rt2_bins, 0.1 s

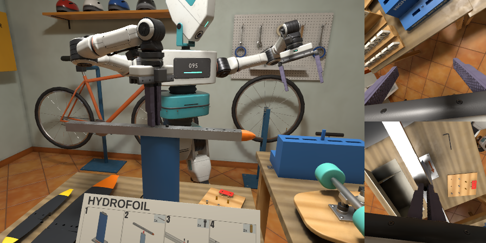R 483 -326 403, 0 0 -100, -34 94 0, 9. L 458 392 480, 34 8 -94, -80 -50 -33, 128. Base. Camera 1102 -547 588, -86 44 -27, 46 89 1

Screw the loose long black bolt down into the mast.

0 128 128 128 128 128 84 255 128 128 128 128 128 128 0 128 128 128
